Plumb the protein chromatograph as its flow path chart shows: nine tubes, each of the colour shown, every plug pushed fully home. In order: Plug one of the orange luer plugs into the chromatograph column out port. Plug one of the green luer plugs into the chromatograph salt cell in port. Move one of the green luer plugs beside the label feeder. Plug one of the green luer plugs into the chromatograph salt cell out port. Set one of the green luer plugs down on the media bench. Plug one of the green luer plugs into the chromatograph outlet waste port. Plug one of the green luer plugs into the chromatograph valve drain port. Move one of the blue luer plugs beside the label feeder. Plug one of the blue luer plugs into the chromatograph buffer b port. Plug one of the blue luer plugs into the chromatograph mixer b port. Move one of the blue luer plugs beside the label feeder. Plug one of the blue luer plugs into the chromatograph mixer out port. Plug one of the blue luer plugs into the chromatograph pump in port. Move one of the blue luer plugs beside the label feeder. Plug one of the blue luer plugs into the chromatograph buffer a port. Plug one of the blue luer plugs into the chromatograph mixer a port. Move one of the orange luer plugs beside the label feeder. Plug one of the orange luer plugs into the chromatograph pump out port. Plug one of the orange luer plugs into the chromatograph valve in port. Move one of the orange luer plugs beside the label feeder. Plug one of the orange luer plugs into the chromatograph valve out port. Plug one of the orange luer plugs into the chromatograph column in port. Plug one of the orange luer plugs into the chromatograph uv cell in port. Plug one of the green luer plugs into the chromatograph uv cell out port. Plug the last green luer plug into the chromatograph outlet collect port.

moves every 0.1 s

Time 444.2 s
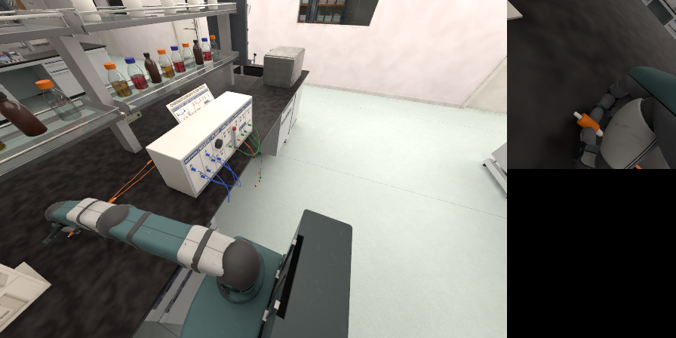C545 R300686333499600497405500531001t518534605i519557607m507543571e410608307 E434546

R500485500i502491496m500500497
R500484500i502490496m500500497
R500484500i501490495m500500497
R500490500
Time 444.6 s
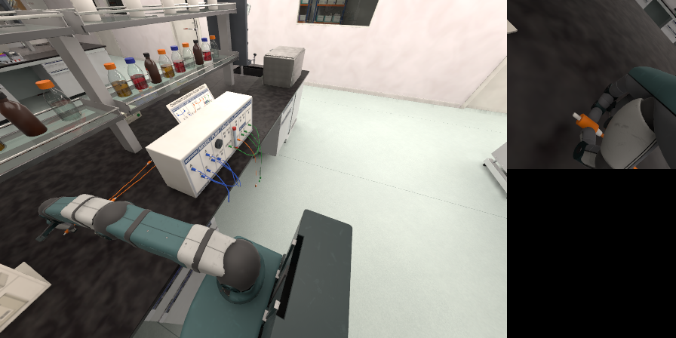C545 R299679333499600497405500531000t518534606i519556608m507543567e411604306 E434546

Rt501510495m500500497
hold
Rm500500497
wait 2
Rm500501499
R501500500
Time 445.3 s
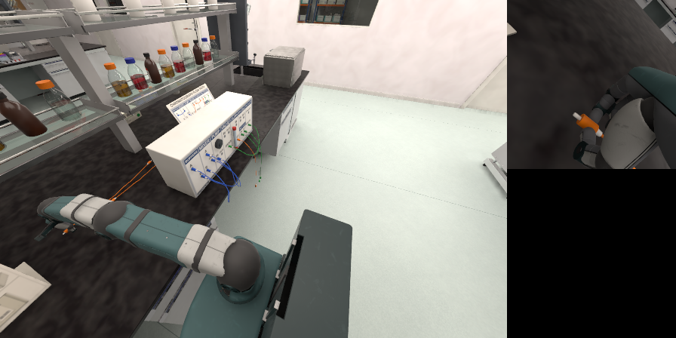C545 R299679333499600497405500531000t518534606i519556608m507544563e411603306 E434546

hold
hold
hold
R501495500t502515492i503486491
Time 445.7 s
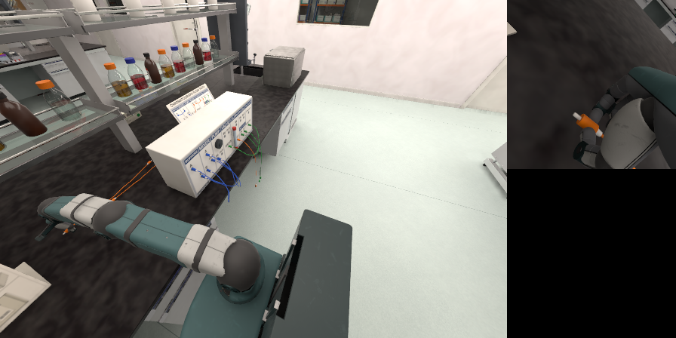C545 R300679333499600497405500531001t518534606i519556608m507544563e411603306 E434546

R502489500500500502500t502517490i503484489
R502483501501500503500t503518490i504483489
R502480502501500503500t502518490m500501500
R502480502501500503500
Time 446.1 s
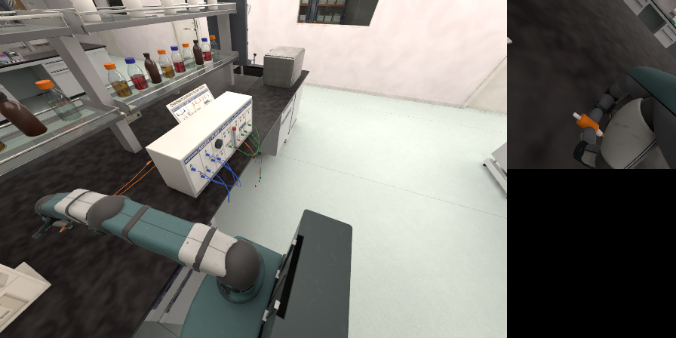C545 R300673334495600499405496531000t518535606i519556607m507545563e412596306 E434546

R503479502501501503500
R503475503501501504500
R504471503501501505500
R504466502502500505500
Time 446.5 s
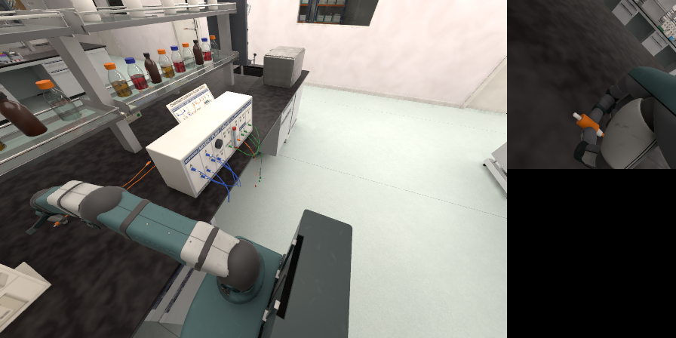C545 R301663335489599500406490532001t517535606i519556608m507545563e416585306 E434546

R504462502502500506500
R505461503502501506500
R505460503502501506500
R504459502502500506500
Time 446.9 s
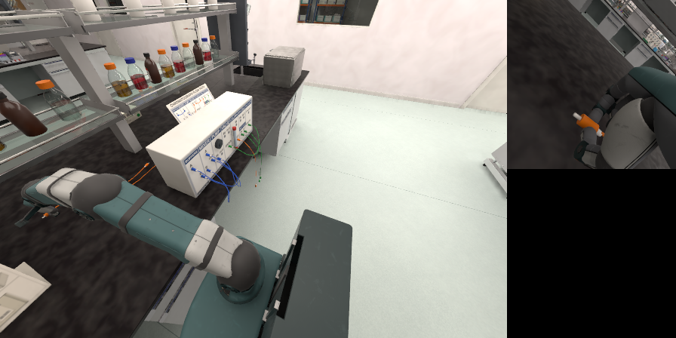C545 R303646336480598503407480532000t517535606i519556608m507545563e422573305 E434546

R504460501502500506500
R504460500502500506500
R504460500501500506500
R504460499501500505500
